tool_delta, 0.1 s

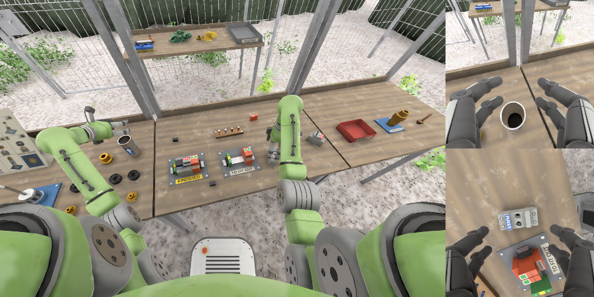R 242 607 435, 1 100 0, -17 0 -98, 96, tips 18 -56 147, 18 56 147, -18 56 147, -18 -56 147. L -466 495 481, 6 57 82, 100 1 -8, 54, tips 18 35 147, 18 -35 146, -18 -35 146, -18 35 147. Base. Head 0 54. Camera 707, 0 81 58, 100 0 0

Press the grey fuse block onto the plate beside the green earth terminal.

R504499519500500486501t500500500i500500500m500500500r500500500 L500500500500500500499t500500500i500500500m500500500r500501500 B500500500
